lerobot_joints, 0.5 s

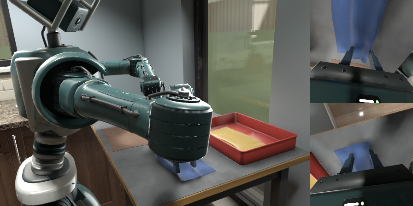R joints 83 71 -93 136 -101 84 -25, 317 -254 37, 4 0 -100, -100 -2 -4, 45. L joints 88 3 -97 108 83 -85 17, 312 -69 36, 5 0 -100, -100 -2 -5, 44. Torso joints 419. Base. Camera 10 -812 406, 36 89 -27, 92 -39 -6
{"right_j1.pos": 83.1, "right_j2.pos": 71.5, "right_j3.pos": -93.1, "right_j4.pos": 136.3, "right_j5.pos": -100.6, "right_j6.pos": 84.1, "right_j7.pos": -25.5, "right_grip.pos": 41, "left_j1.pos": 87.7, "left_j2.pos": 2.7, "left_j3.pos": -96.6, "left_j4.pos": 107.5, "left_j5.pos": 82.9, "left_j6.pos": -85.3, "left_j7.pos": 16.5, "left_grip.pos": 40, "t1.pos": 419.4, "forward.pos": 0.0, "left.pos": 0.0, "turn_left.pos": 0.0}

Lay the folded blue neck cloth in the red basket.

{"right_j1.pos": 84.4, "right_j2.pos": 64.9, "right_j3.pos": -90.8, "right_j4.pos": 126.3, "right_j5.pos": -96.7, "right_j6.pos": 86.2, "right_j7.pos": -29.3, "right_grip.pos": 55, "left_j1.pos": 88.3, "left_j2.pos": 4.7, "left_j3.pos": -94.8, "left_j4.pos": 101.9, "left_j5.pos": 85.4, "left_j6.pos": -86.0, "left_j7.pos": 8.7, "left_grip.pos": 43, "t1.pos": 419.4, "forward.pos": 0.0, "left.pos": 0.0, "turn_left.pos": 0.0}
